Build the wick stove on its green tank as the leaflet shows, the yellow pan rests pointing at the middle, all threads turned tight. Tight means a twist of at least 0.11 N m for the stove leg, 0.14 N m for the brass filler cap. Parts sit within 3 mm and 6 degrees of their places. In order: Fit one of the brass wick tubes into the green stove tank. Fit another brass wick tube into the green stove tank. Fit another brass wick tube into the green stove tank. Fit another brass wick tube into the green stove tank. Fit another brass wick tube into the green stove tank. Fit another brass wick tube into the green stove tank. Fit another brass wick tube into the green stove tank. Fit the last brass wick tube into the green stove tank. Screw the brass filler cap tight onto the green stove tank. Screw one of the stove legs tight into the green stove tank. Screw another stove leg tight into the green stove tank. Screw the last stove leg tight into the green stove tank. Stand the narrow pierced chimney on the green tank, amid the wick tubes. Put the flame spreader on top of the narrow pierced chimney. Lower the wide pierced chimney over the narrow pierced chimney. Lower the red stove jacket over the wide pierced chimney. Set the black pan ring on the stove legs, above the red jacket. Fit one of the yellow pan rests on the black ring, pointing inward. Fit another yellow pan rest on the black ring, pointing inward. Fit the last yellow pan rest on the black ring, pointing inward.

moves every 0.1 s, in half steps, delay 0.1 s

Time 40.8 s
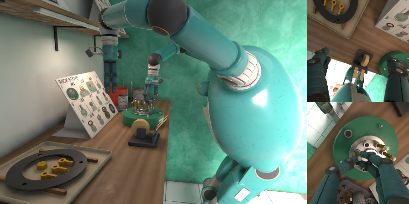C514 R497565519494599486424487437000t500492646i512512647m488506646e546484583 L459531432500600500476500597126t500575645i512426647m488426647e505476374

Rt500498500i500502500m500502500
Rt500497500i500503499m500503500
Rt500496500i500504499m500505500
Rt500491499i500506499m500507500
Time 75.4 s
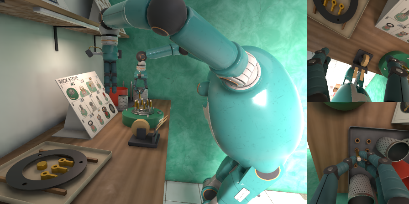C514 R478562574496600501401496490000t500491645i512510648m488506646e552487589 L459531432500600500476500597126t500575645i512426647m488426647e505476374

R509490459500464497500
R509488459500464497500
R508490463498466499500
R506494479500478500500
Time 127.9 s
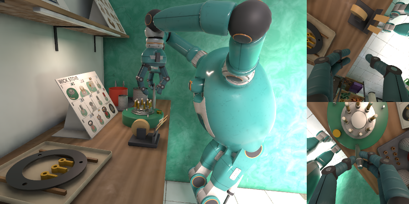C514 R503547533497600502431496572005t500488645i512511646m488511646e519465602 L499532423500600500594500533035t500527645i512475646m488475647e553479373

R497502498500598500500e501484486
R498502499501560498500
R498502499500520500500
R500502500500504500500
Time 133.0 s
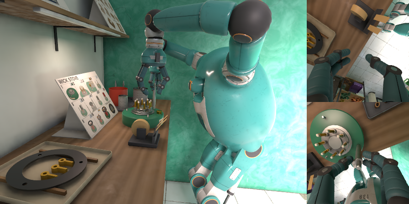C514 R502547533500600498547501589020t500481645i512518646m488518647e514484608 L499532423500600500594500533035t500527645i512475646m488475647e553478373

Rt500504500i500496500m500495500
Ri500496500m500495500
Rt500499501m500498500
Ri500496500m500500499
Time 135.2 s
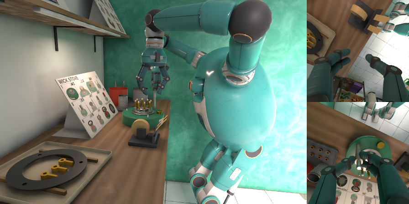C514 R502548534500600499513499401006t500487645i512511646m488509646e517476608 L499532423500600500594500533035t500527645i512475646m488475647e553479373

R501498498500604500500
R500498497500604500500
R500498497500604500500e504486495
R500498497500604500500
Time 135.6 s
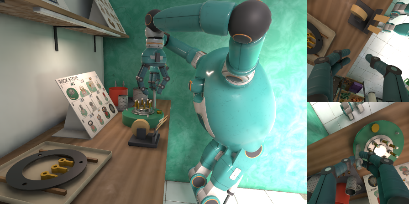C514 R503548534500600499439499421005t500487645i512510645m488509646e518473606 L499532423500600500594500533035t500527645i512475646m488475647e553479373

R500498497500606500500e505484494
R500498497500606500500
R498498496500604500500e505484494
R497498498498604499500
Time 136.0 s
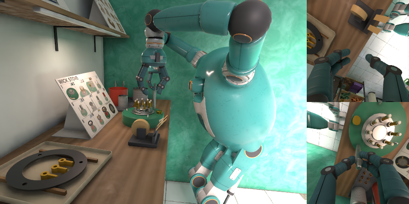C514 R503548534500600499401500489005t500487645i512510645m488509646e519470605 L499532423500600500594500533035t500527645i512475646m488475647e553479373

R497498498500606500500
R497498498500604500500e506482492
R498498496500604500500
R497498498500606500500
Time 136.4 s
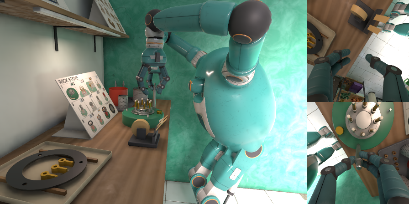C514 R503548533500600499423501563005t500487645i512510646m488510646e520467604 L499532423500600500594500533035t500527645i512475646m488475647e553479373

R497498498500604500500e506482492
R498498499500580500500
R498498499500538500500
R498498499500510500500t500519491i500486494m500484493
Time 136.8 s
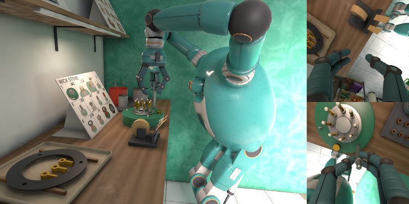C514 R502548533500600499477501597005t500488645i512511646m488510646e521464603 L499532423500600500594500533035t500527645i512475646m488475647e553478373

Rt500520490m500483492
Rt500521489i500484493m500482491
Rt500511495i500492497m500491496
Rt500500499i500499500m500499500
Rt500498500i500501500m500501500
Rt500497500i500503500m500502500
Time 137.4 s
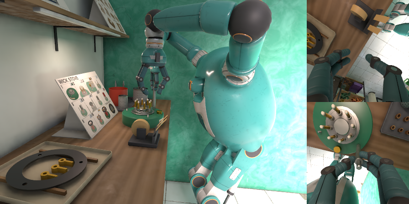C514 R502548533500600499479501598008t500486645i512512646m488511647e521464603 L499532423500600500594500533035t500527645i512475646m488475647e553478373

R500500500t500497500i500504500m500503500
Rt500497500i500504499m500503499
Rm500503499
hold
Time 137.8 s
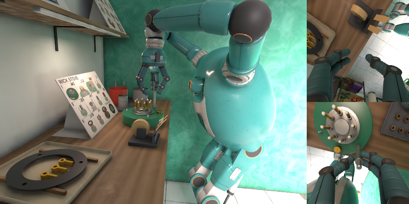C514 R502547533500600499479501598015t500483645i512516646m488515646e521464603 L499532423500600500594500533035t500527645i512475646m488475647e553478373

Rm500501500
Ri500501501m500502500
R500500500500476500500t500499500i500501501
R500500500500434500500i500501501m500502501
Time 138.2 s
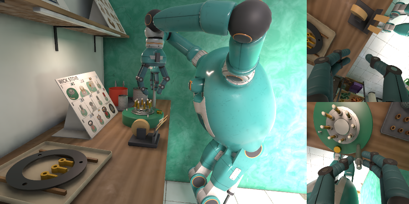C514 R502547533500600499472501596018t500482645i512517646m488517646e521465603 L499532423500600500594500533035t500527645i512475646m488475647e553478373

R502500501500406500500
R502500501500398500500i500501500e497512508
R500500500499396502500
R500500500499396502500
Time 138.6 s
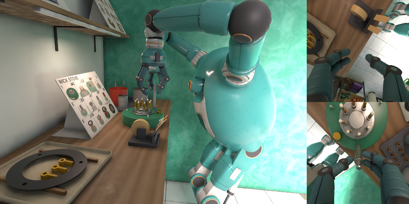C514 R503548533500600499420501559020t500481645i512518646m488518647e520467604 L499532423500600500594500533035t500527645i512475646m488475647e553479373

R500500503500396500500e496512505
R500500503500396500500
R500500500500396500500
R500502500500396500500e495512504
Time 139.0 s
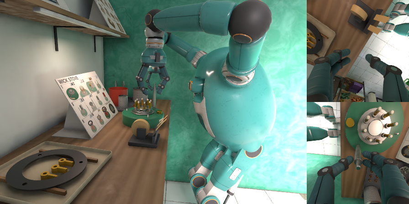C514 R503547533500600498401500484020t500481645i512519646m488518647e519470606 L499532423500600500594500533035t500527645i512475646m488475647e553479373

R499500502500396500500
R499500502500396500500
R499500502500396500500e496510502
R500500500499396502500
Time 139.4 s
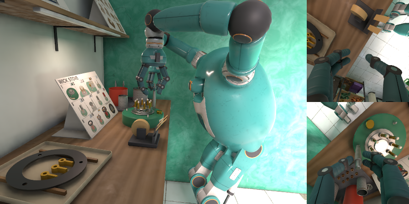C514 R503548534501600499442499419020t500481645i512519646m488518647e518474607 L499532423500600500594500533035t500527645i512475646m488475647e553479373

R498500499499396502500
R499500502500396500500e496512502
R499500502502396501500
R498500499502398501500
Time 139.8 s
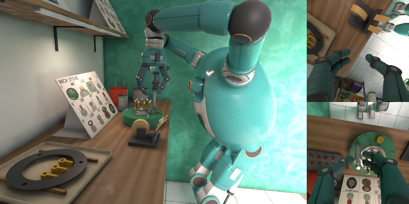C514 R502548534500600499527499404020t500481645i512519646m488518647e517477608 L499532423500600500594500533035t500527645i512475646m488475647e553479373

R498500499500396500500e496508499
R498500499500396500500
R500500500500396500500
R500500500500396500500
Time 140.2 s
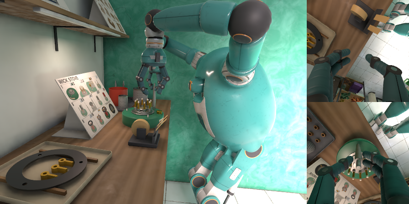C514 R502547533500600499582499443020t500481645i512519646m488518647e516478608 L499532423500600500594500533035t500527645i512475646m488475647e553479373

R498500499500396500500e496508499
R500500497500396500500
R500500497500396500500
R500502500500396500500e498512503
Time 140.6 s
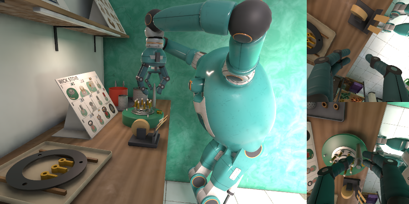C514 R502547533500600499598500519020t500481645i512519646m488518647e515481608 L499532423500600500594500533035t500527645i512475646m488475647e553478373

R500500500500396500500
R503500500500396500500
R501500498499420502500e499506502
R500500500500462500500
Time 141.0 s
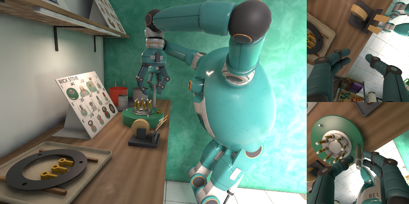C514 R502548533500600498553501585020t500481645i512519646m488518647e514484608 L499532423500600500594500533035t500527645i512475646m488475647e553479373

hold
R500500500500500500500
hold
Rt500504500i500496500m500494499
hold
Ri500496501m500494500
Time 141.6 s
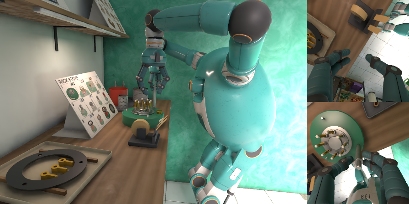C514 R502548533500600499549501587019t500482645i512518646m488517647e514484608 L499532423500600500594500533035t500527645i512475646m488475647e553479373

Rt500504500i500496500m500495500
Ri500495500m500501500
Rt500499501i500494500
Rt500499500i500499500m500498500
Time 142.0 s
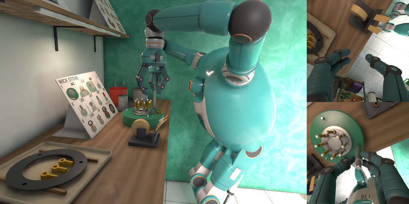C514 R502548533500600499549501587010t500486645i512513647m488513647e514484608 L499532423500600500594500533035t500527645i512475646m488475647e553479373

Rt500509496i500494497m500490497
Rt500517493i500488494m500485495
Rt500517492i500487494m500486494
R500500500500524500500
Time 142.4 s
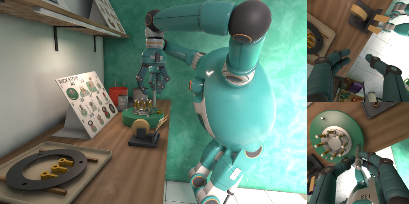C514 R502548533500600499549501587007t500487645i512511646m488511647e514484608 L499532423500600500594500533035t500527645i512475646m488475647e553479373

R500500500500566500500t500516493m500486494
R500500500500594500500i500487495e503488500
R500500500500602500500t500517492m500485493
R500500500500604500500t500518491i500486494m500484493
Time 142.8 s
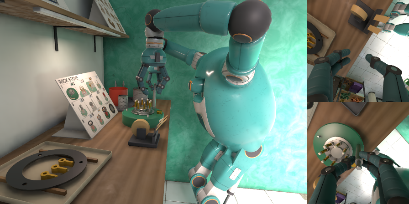C514 R502548533500600499586500550006t500487645i512511646m488511646e514483608 L499532423500600500594500533035t500527645i512475646m488475647e553479373

R500500500500604500500t500520490i500484493m500482492e506488499
R500500500500604500500t500522488i500483492m500481491
R500498500500604500500e506486499
R501498498500604500500
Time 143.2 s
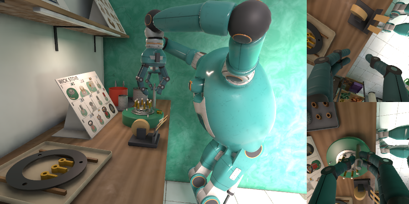C514 R502548534500600499593499464006t500487645i512510646m488511646e516480608 L499532423500600500594500533035t500527645i512475646m488475647e553479373

R501500498500604500500
R501500498500604500500e506486499
R501498498500604500500
R500498497500604500500
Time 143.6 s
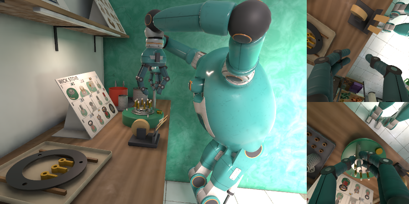C514 R502548534500600499549499413006t500487645i512510646m488511646e516478608 L499532423500600500594500533035t500527645i512475646m488475647e553479373

R500500497500604500500e505482496
R500500497500604500500
R500500497500604500500
R498498499500604500500
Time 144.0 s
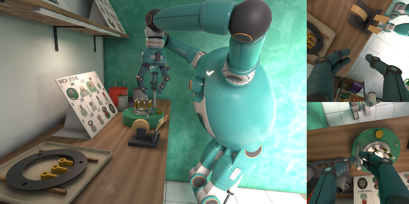C514 R503548534501600499463499407006t500487645i512510646m488511646e517474607 L499532423500600500594500533035t500527645i512475646m488475647e553478373

R498498499500604500500e507484498
R498500499500604500500
R497500498500604500500
R497500498500604500500e505484494
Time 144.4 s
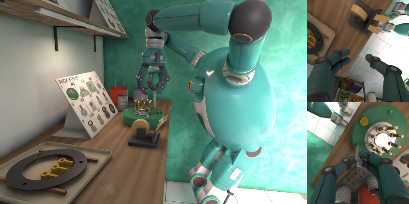C514 R503548534501600499412500453006t500487645i512510646m488511646e518472606 L499532423500600500594500533035t500527645i512475646m488475647e553478373

R497498498500604500500
R498498499500604500500
R498500499500604500500e505486494
R498500499500604500500
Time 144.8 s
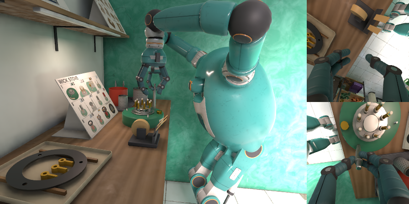C514 R503548533500600498408501539006t500487645i512510646m488511646e520469605 L499532423500600500594500533035t500527645i512475646m488475647e553479373

R498500499501604498500
R498500499501604498500e505482491
R498500499500604500500i500485493
R498498499500582500500
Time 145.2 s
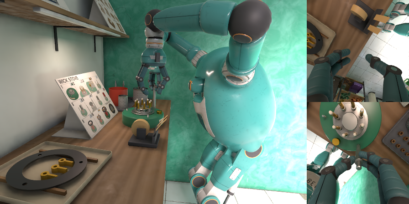C514 R502548533500600499454501589006t500487645i512510646m488511646e520466603 L499532423500600500594500533035t500527645i512475646m488475647e553479373

R500498500500538500500
hold
R500500500500500500500
hold
Rt500512495i500492497m500490496
Rt500499500i500499500m500499500
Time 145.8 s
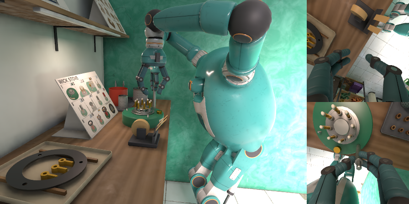C514 R502548533500600499479501598007t500487645i512511646m488511646e521465603 L499532423500600500594500533035t500527645i512475646m488475647e553478373

Rt500498500i500501500m500501500
Rt500498500i500503500m500503500
R500500500t500497500i500504500m500504500
Rt500497500i500504500m500504500
Rm500503500
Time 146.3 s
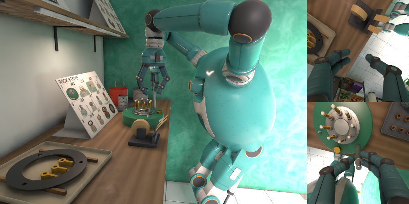C514 R502548533500600499479501598013t500484645i512514646m488514647e521465603 L499532423500600500594500533035t500527645i512475646m488475647e553478373

Rt500499500i500503500m500503500
Rt500499500i500503500
hold
R500500500500476500500t500499500m500501500
R500500500500434500500e498506503
